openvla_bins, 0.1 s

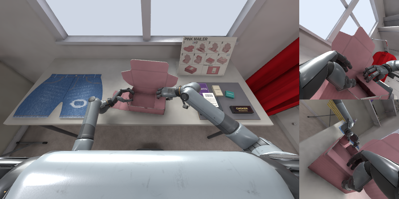R 96 -11 705, -13 26 96, -96 -26 -6, 46, tips 17 17 124, 27 80 124, 6 78 124, -15 76 121. L -124 -22 691, 98 15 10, -13 98 -16, 33, tips 17 -22 123, 26 -71 125, 6 -71 125, -15 -71 121. Base. Camera 668, 0 -53 -85

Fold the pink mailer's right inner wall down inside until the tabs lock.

129 129 131 137 136 124 100 128 128 128 128 128 128 128 128 128 128 128 128 128 128 128 128 128 128 103 128 128 128 128 128 128 128 128 128 128 127 128 128 128 128
